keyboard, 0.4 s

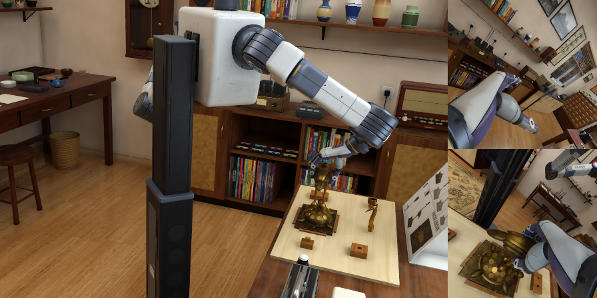R 377 599 1434, -17 98 3, -94 -17 29, 45, tips 16 19 124, 21 80 125, 4 79 125, -12 77 121, -28 88 110. L -9 249 1954, 97 14 -19, -20 4 -98, 96, tips 15 12 123, 21 -106 124, 4 -106 125, -13 -107 122, -28 -104 102. Base. Camera 782, 2 34 94, 100 -6 0

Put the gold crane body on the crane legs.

R> f9 x15
